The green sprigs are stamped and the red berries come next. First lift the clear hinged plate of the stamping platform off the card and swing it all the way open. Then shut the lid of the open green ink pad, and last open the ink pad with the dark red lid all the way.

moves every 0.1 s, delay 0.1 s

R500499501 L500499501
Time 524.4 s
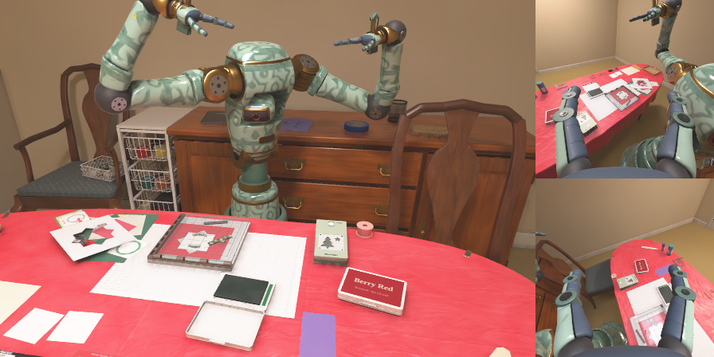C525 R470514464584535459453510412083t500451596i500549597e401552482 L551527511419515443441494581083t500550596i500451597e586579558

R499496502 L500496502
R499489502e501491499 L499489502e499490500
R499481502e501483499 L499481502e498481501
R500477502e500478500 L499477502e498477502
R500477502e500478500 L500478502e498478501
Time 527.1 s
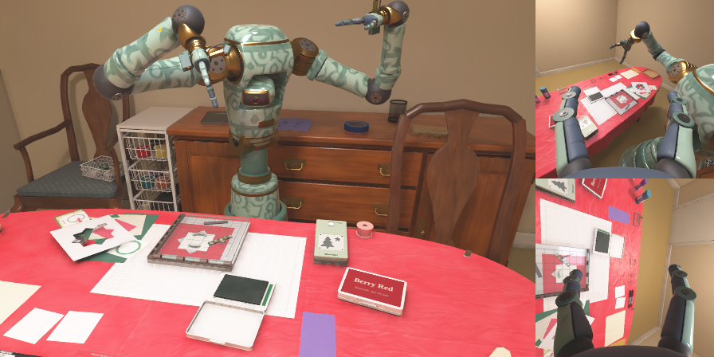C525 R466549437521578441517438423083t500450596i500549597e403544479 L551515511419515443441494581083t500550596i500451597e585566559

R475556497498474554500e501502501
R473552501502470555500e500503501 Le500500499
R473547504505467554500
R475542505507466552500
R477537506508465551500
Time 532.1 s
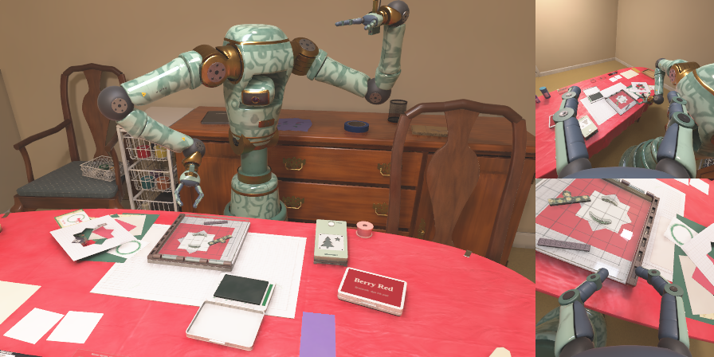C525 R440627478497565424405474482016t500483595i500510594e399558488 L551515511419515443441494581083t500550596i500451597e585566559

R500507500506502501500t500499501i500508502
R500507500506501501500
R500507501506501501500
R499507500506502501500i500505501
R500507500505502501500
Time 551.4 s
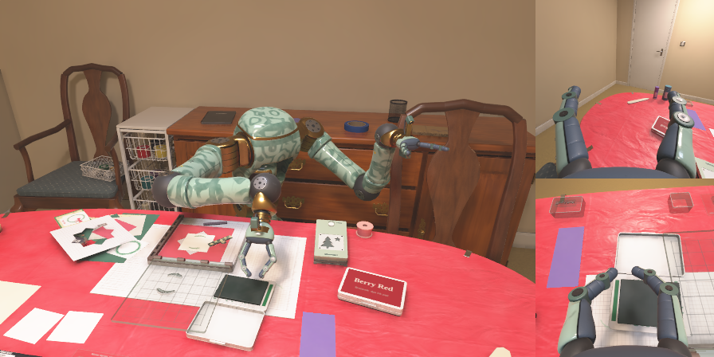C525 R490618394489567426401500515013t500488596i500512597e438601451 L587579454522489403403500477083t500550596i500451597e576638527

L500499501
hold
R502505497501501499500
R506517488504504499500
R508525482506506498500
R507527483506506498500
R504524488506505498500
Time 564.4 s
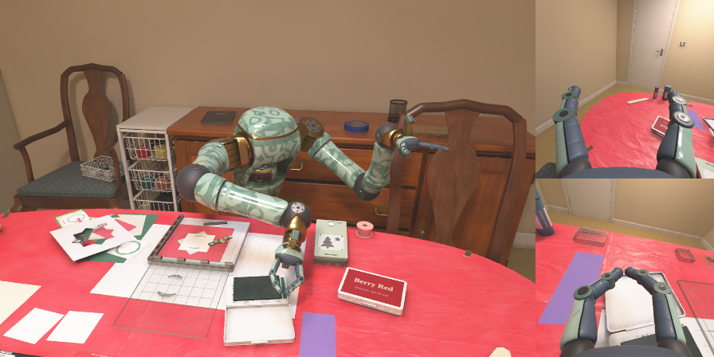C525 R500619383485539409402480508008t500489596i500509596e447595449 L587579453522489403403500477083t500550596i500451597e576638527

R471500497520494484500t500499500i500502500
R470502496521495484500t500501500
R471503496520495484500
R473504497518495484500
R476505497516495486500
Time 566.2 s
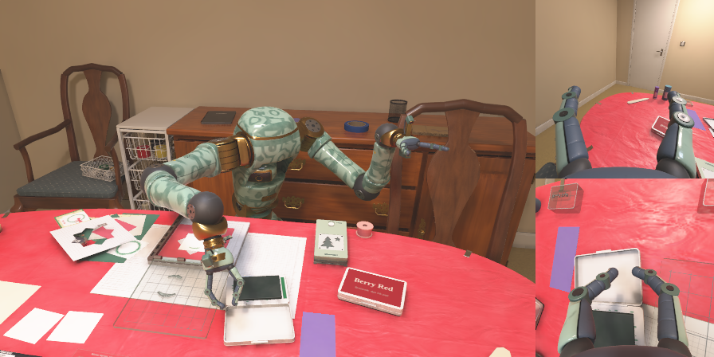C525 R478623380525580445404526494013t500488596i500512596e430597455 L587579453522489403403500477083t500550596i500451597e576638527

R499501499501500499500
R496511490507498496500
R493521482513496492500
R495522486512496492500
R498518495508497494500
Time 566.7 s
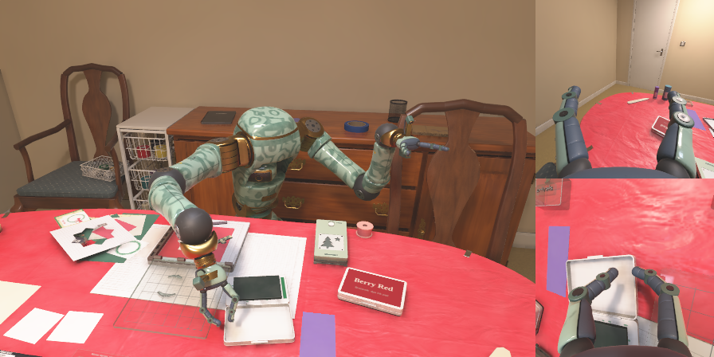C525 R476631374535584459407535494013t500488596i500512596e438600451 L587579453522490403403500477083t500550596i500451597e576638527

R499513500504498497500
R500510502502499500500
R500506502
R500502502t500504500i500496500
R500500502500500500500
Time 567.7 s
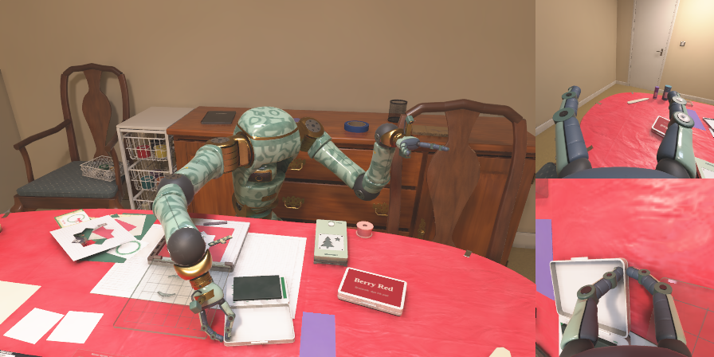C525 R476636374537585463408538494000t500495597i500506597e441602450 L587579453522489403403500477083t500550596i500451597e576638527

Rt500505497i500493496
Rt500509495i500487493
R500500502
R500500502t500506497i500492496
Rt500504498i500495498
Rt500505498i500494498
Rt500506498i500493497
Rt500507497i500491496
Rt500508496i500489495
R500498502497500500500t500509496i500488494
R500495502493500500500
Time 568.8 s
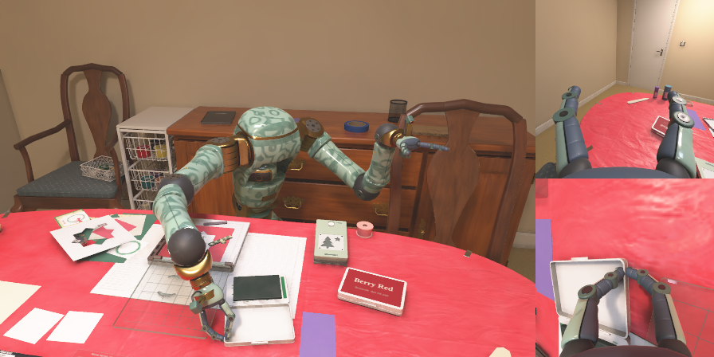C525 R476636374537585462408538493000t500496596i500505596e440602451 L587579453522490403403500477083t500550596i500451597e576638527

R500492503488500499500t500507496i500490495
R500490504485500499500t500505498i500494497e478497510
R500488505482500499500t500504498
R500486506480500499500
R500486507478500499500
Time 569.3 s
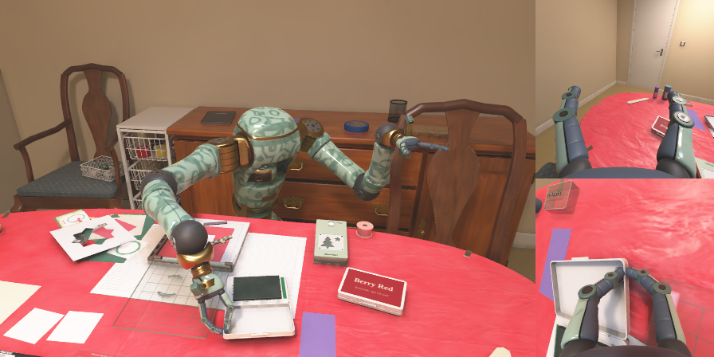C525 R476631375539569439408536482000t500495597i500505596e427601456 L587579453522489403403500477083t500550596i500451597e576638527

R500487508477500498500
R500488509478500498500
R499488510478500499500
R499489510479500499500
R500490510480500499500
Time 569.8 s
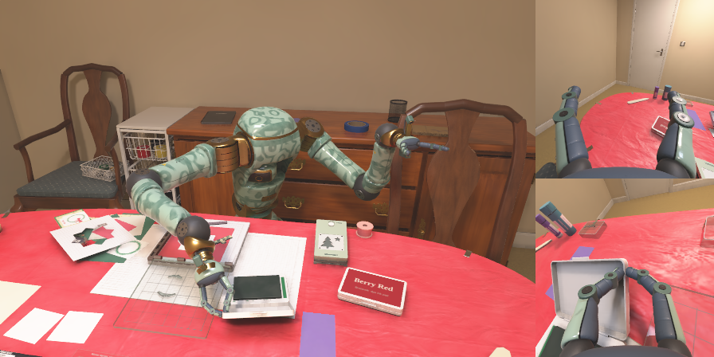C525 R476624378540538417409528469000t500495597i500505596e417604463 L587579453522489403403500477083t500550596i500451597e576638527

R500492508484500499500
R500495506489500499500
R500497504494500500500
R500498502
hold
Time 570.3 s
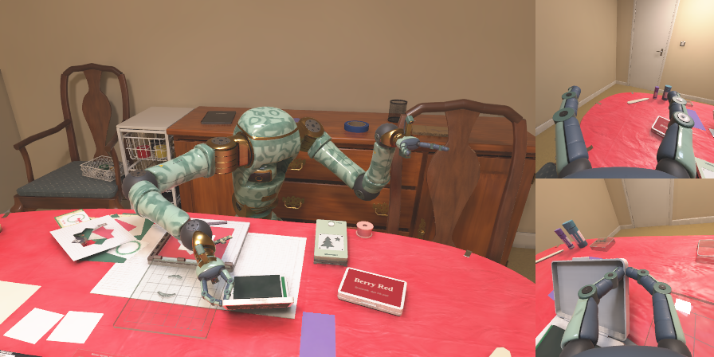C525 R476622381541522411410523464000t500495597i500505596e415606465 L587579453522489403403500477083t500550596i500451597e576638527

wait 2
Rt500504498i500496498
Rt500501500i500499500
Rt500499500i500501500
Rt500496500i500503500
Rt500495500i500505500
Rt500491500i500508500
Ri500506500
hold
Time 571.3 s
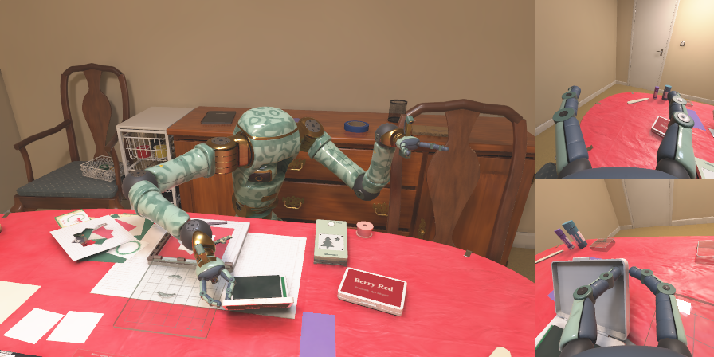C525 R476622381541522411410523464009t500490597i500510597e415606465 L587579453522489403403500477083t500550596i500451597e576638527

Rt500499499
hold
R500498502
R500492504
R500486505t500494500i500507500
R501480499500498503500t500492500i500508500
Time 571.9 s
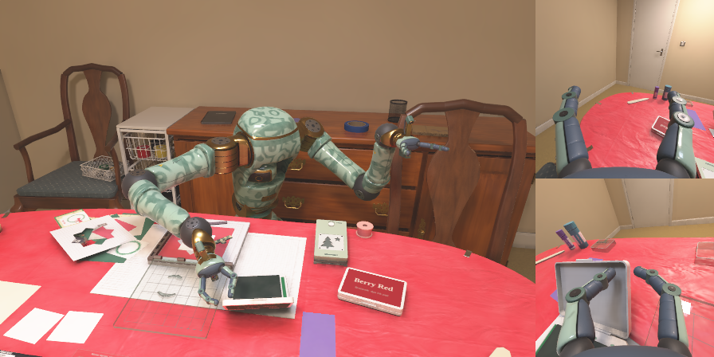C525 R476619382541522411410523464019t500485596i500515597e414605466 L587579453522489403403500477083t500550596i500451597e576638527

R502478491501496508500
R504482489503491516500i500504500
R505488491505486524500
R507492493506482531500
R510495495506479537500
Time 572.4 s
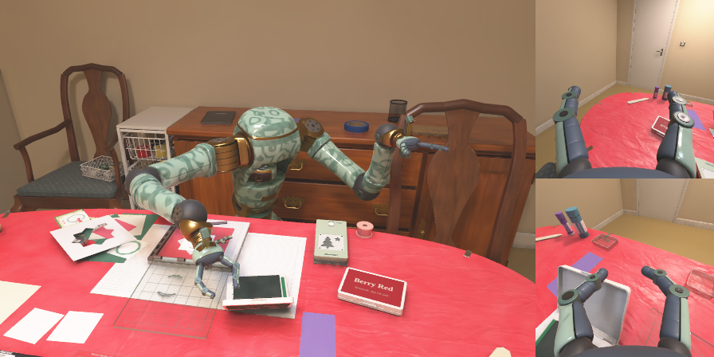C525 R478612376546543422415495447033t500478596i500522597e421600461 L587579453522489403403500477083t500550596i500451597e576638527

R511498497507476539500
R511500499507476540500
R511502500507476540500
R510504501507476540500
R510507504507476540500
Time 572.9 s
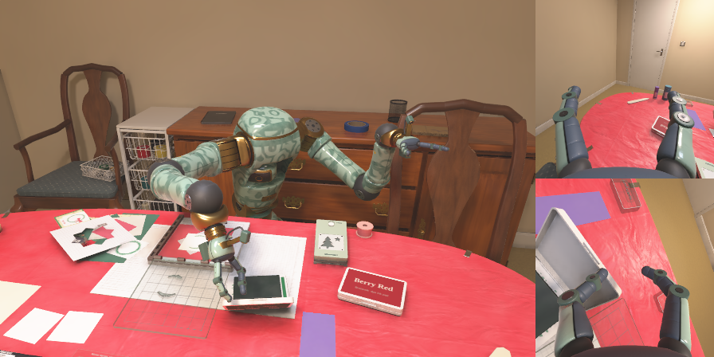C525 R483613375531578446460459418033t500478596i500522597e436593453 L587579453522489403403500477083t500550596i500451597e576638527

R510510507507477540500t500502500i500498500
R507514508508484528500t500505500i500493499
R502517508509493512500t500501500i500499500
R499517508506498503500t500505499i500493498
R500514510502500500500t500517494i500476490
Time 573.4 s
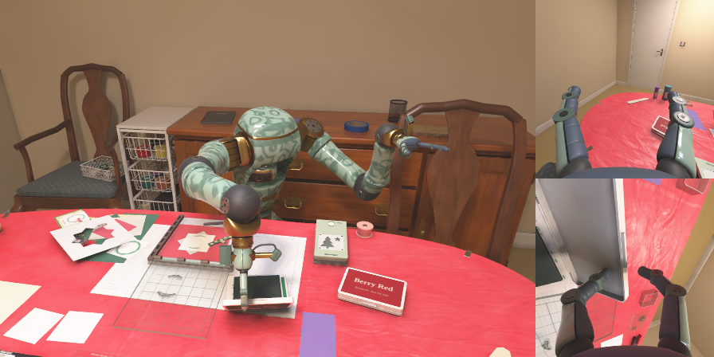C525 R486621378502593464506464407027t500480596i500518596e455590449 L587579453522489403403500477083t500550596i500451597e576638527

R500507509499501499500t500504501i500496501
R499498507496500499500t500506499i500490498
R499494508491499500500t500516492i500474485
R499492511485498499500t500523486i500465473
R500491513480496498500t500517491i500473483e466499511
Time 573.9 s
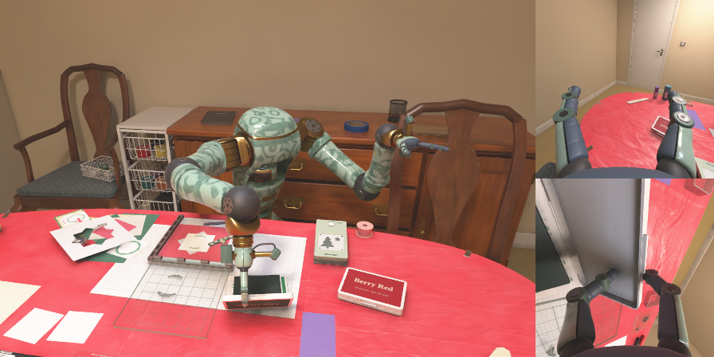C525 R486622383504588453507453412007t500491593i500509594e443591451 L587579454522489403403500477083t500550596i500451597e576638527

R500493515476494498500t500511496i500481490
R500495517474493497500t500503500i500487495
R500496518473492495500t500499502i500492498
R501497519475494495500t500496503i500496499
R501498520479498496500i500498499
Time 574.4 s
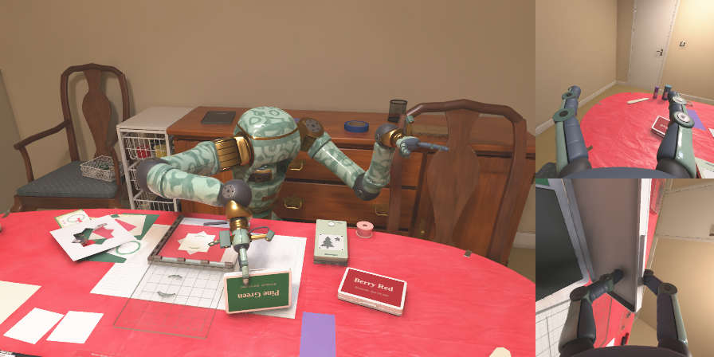C525 R486618391516558420511419443004t500492594i500508595e425596458 L587579453522489403403500477083t500550596i500451597e576638527

R501499521491501495500t500499500i500499500
R501501523506504494500t500503498i500501500
R502502524514509489500t500501498i500503500
R504503525516514483500t500498499i500505500
R504504525516517482500t500489502i500512501
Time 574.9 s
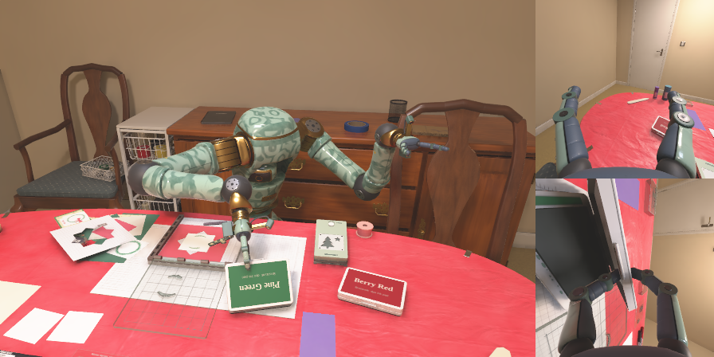C525 R486620401516560422494422438006t500492593i500509595e421597460 L587579453522489403403500477083t500550596i500451597e576638527

R504505525516517484500t500486503i500514502
R505507523514513486500t500487503
R505509519511508486500t500491502i500507501
R505510516509505487500i500504500
R505512514508504489500
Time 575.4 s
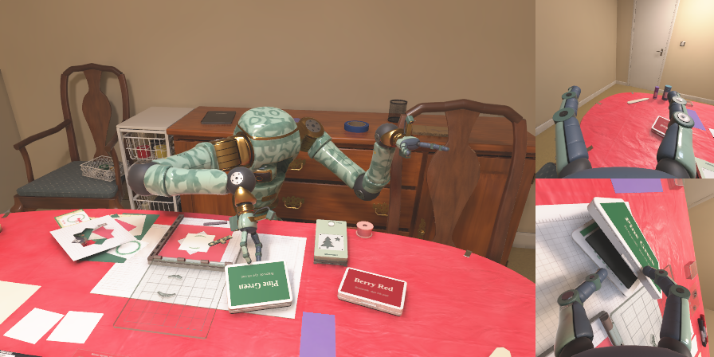C525 R489625414520575437457449426037t500476596i500524597e421598461 L587579453522489403403500477083t500550596i500451597e576638527

R504512511507504492500t500499500
R504510508505503494500
R503506505503502496500
hold
hold
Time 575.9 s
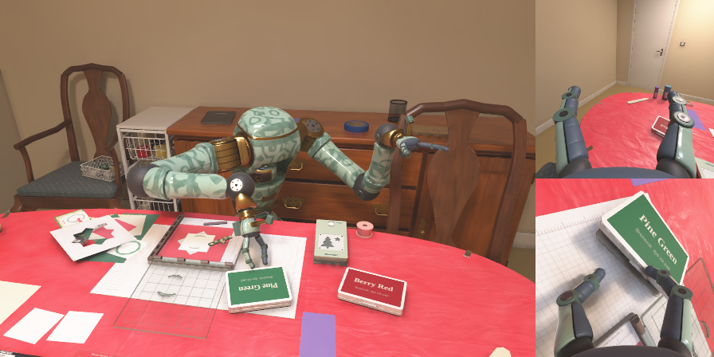C525 R491630417524578442448460424039t500475597i500525597e420599461 L587579453522489403403500477083t500550596i500451597e576638527

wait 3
R499499501
hold
R500499501
hold
hold
R504493495
R508489489
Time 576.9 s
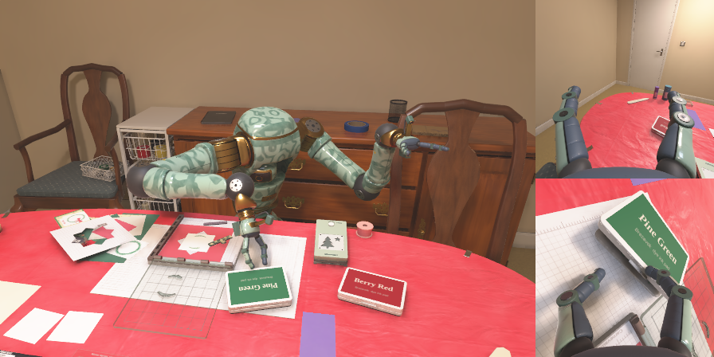C525 R491629417524578442448460424039t500475597i500525597e420599461 L587579453522489403403500477083t500550596i500451597e576638527

R510491487e515491492
R511496487
R510498490
R508499492
R507499493
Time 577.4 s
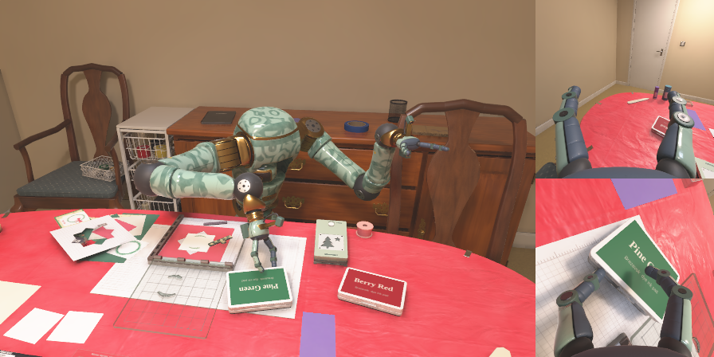C525 R496627409524578442448460424040t500475597i500525597e427596457 L587579453522489403403500477083t500550596i500451597e576638527

R505500495
R497501501501500499500
R489503508503501498500
R485503511504501498500
R487503509503500498500
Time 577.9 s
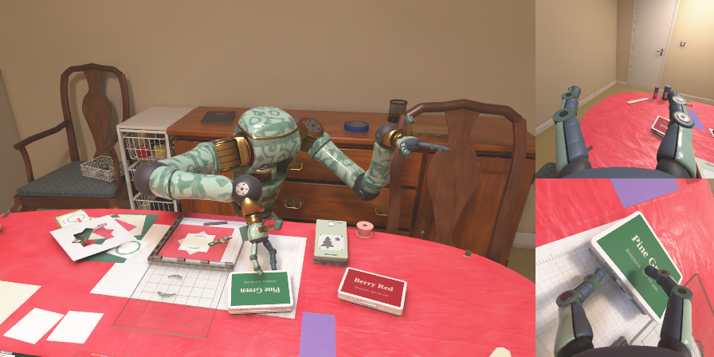C525 R494628410526580445447464423040t500475597i500525597e424597458 L587579453522489403403500477083t500550596i500451597e576638527

R493502506
R498500503
hold
hold
R501503505501503498500
R503508509502505497500
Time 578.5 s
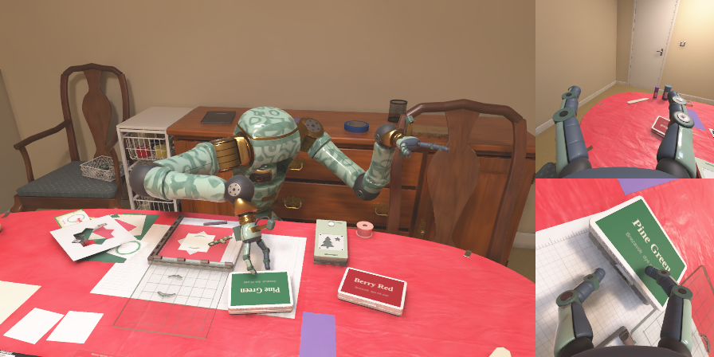C525 R492629412527580446446466423040t500475597i500525597e422598460 L587579453522489403403500477083t500550596i500451597e576638527

R503509507502506496500
R502507504502506495500
R501507503501505496500
R500508502501503498500
R500509502
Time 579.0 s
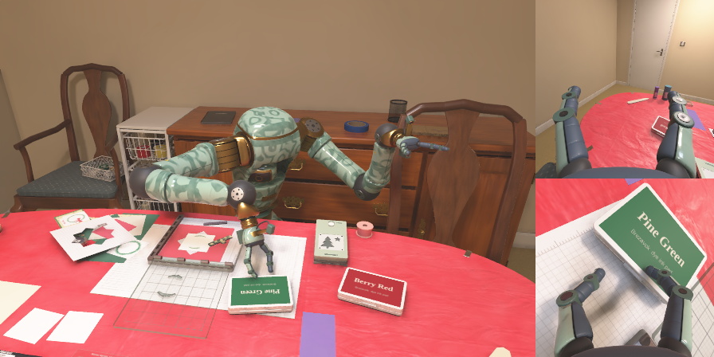C525 R493633414527580446436473428041t500475597i500527596e422599460 L587579454522489403403500477083t500550596i500451597e576638527

R499509501
R498509500i500496502
R498506500i500494502
R498495500
R499483500i500492502
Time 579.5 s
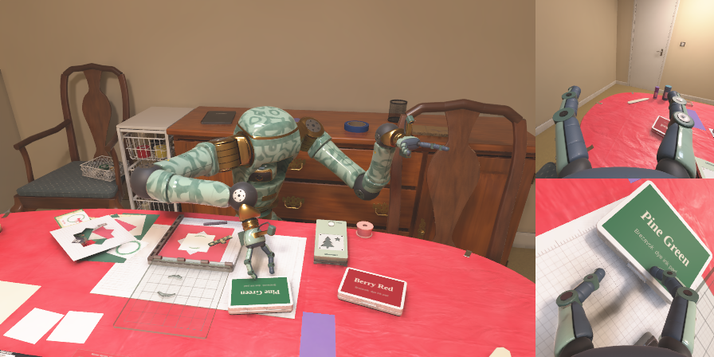C525 R493634414527579445436472428043t500475596i500529596e422599459 L587579454522489403403500477083t500550596i500451597e576638527

R504470505
R508466511i500499500
R507478509i500502500
hold
hold
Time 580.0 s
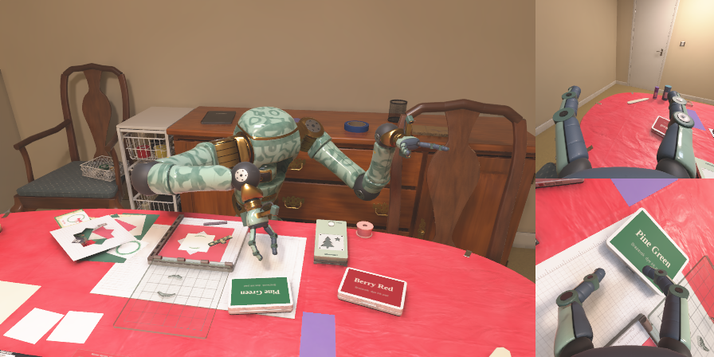C525 R496622417527580446436473428038t500475596i500524597e424596459 L587579453522489403403500477083t500550596i500451597e576638527

R500499501
Rt500499500i500501500
Rt500492501i500508501
Rt500475498i500525498
Rt500463491i500539489
Rt500463484i500540482
Rt500474483i500528483
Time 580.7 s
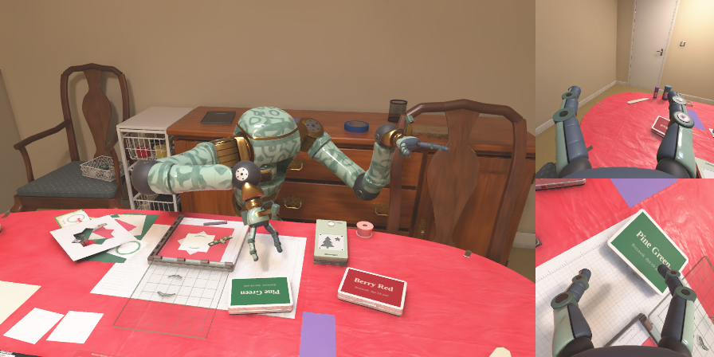C525 R496622417527580446436473428083t500445593i500552594e424596459 L587579453522489403403500477083t500550596i500451597e576638527

hold
Rt500495495
hold
hold
Lt500504498i500496498
Lt500512493i500488493
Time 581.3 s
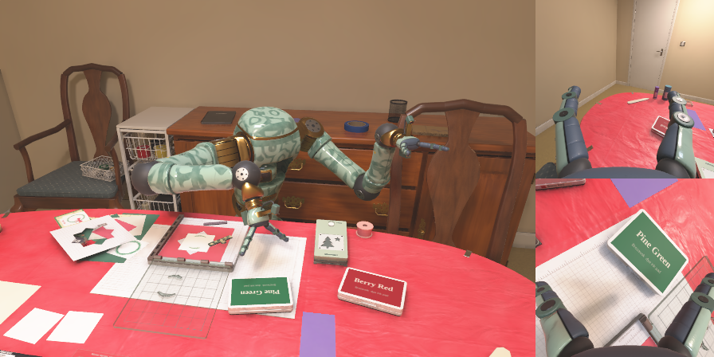C525 R496622417527580446436473428083t500427579i500573580e424596459 L587579453522489403403500477083t500550596i500450597e576638527

Lt500519487i500480487
Lt500519485i500480485
Li500486488
hold
hold
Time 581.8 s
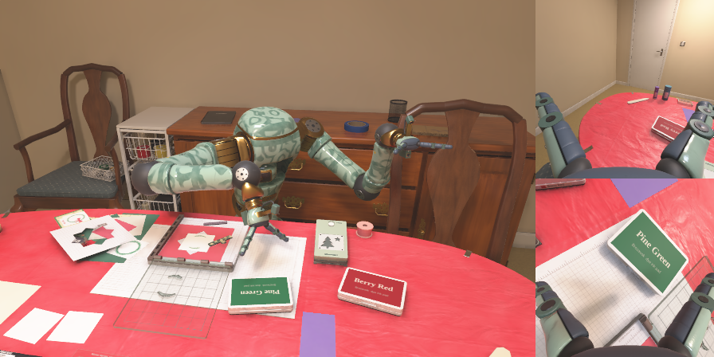C525 R496622417527580446436473428083t500427579i500573580e424596459 L587579453522489403403500477083t500571581i500429582e576638527

hold
R513493498501497498500t500503503i500494505e510493495 Lt500498502i500504503
R527488495503494496500t500512510i500488510e520488490 Lt500489509i500510508
R537485493504492495500i500488509 Li500510507
R542485492505491494500t500509507i500495503 Lt500491507i500506504
R546489491505490493500t500505503i500497502 Lt500496503i500502500
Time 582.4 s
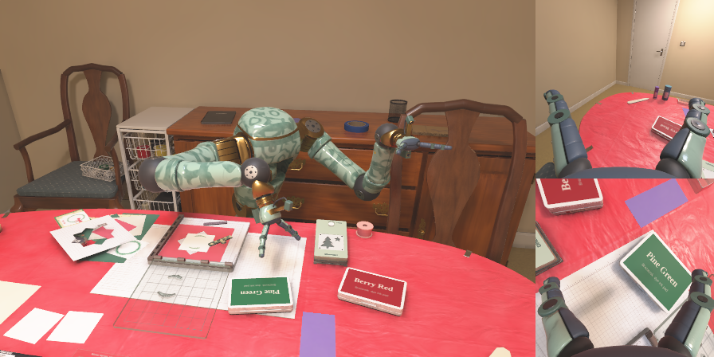C525 R508618414537581453442481421083t500437588i500562589e435591454 L587579453522489403403500477083t500562588i500439591e576638527

R548494491506489493500t500496497i500493504 Lt500499500i500499498
R547499491506489493500t500501501i500497502 Lt500494503i500492493
R545504491505490493500 Lt500481508i500510505
R538507492504492494500 Lt500500501i500497496
R530507494503494495500 Lt500505497i500498497
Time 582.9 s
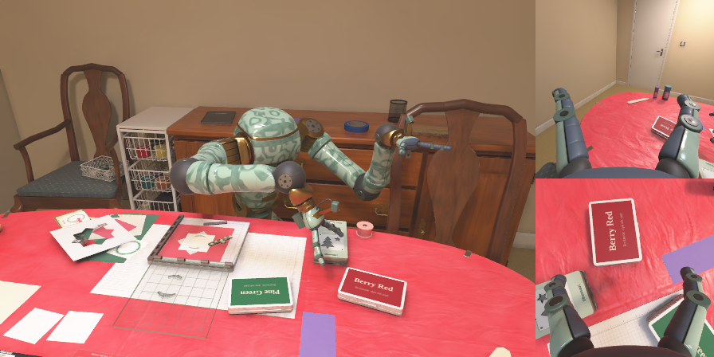C525 R532617409553579470455496411083t500439589i500558591e452592449 L587579453522489403403500477083t500554593i500441592e576638527

R517504498502496497500i500501500 Lt500510495i500495496
Li500497497
hold
R499499501 Li500498497
Li500498497
Li500498497
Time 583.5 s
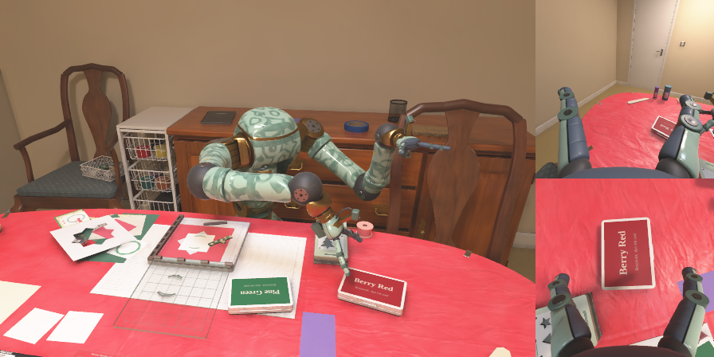C525 R540619408558578476461501408083t500440590i500559591e460594448 L587579453522489403403500477083t500559590i500444594e576638527

Li500497497
Li500497497
Li500497497
Li500497497
Li500497497
Li500497497
Li500497497
Li500497497
Li500497497
Li500497497
Li500497497
Li500497497
Li500497497
Li500497497
Li500497497
Li500497497
Li500497497
Li500497497
Li500497497
Li500497497
Li500497497
Li500497497
Li500497497
Li500497497
Li500497497
Li500497497
Li500497497
Li500497497
Li500497497
Li500497497
Li500497497
Li500497497
Li500497497
Li500497497
R500502501 Li500497497
R500513499500500502500 Li500497497
R500523497501500504500t500502501i500496502 Li500497497
R501525497501500504500i500498501 Li500497497
R502522499501500503500i500498501 Li500497497
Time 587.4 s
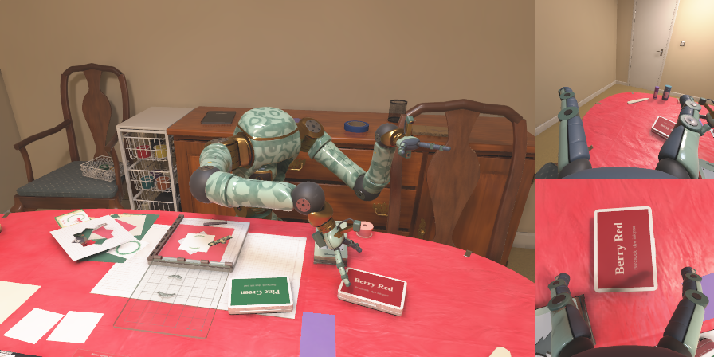C525 R540626406555580477461500408083t500441591i500558592e461596448 L587579453522489403403500477083t500559590i500444594e576638527

R502518501t500507503i500490504 Li500497497
R501516501500500501500t500504502i500496502 Li500497497
R500512501t500506503i500491504 Li500497497
R500508501t500503502i500498502 Li500497497
R499503501t500509503i500487502 Li500497497
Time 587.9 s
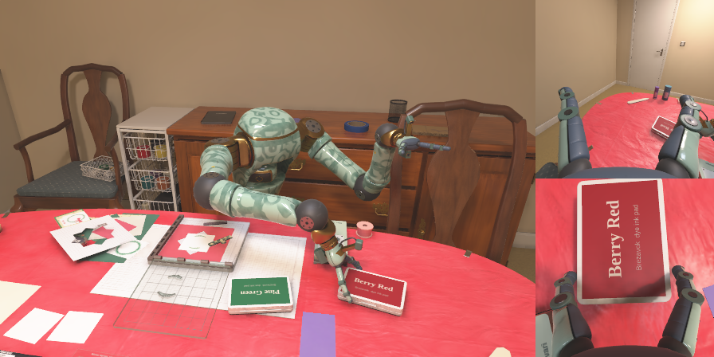C525 R541636406553582477461500408083t500448594i500550596e463600448 L587579453522489403403500477083t500559590i500444594e576638527

Rt500509502i500486501 Li500497497
Rt500505502i500490503 Li500497497
Rt500511504i500478504 Li500497497
Rt500520505i500464502 Li500497497
R501499502500502500500t500522505i500462501 Li500497497
R506499505500510500500t500527505i500460497 Li500497497
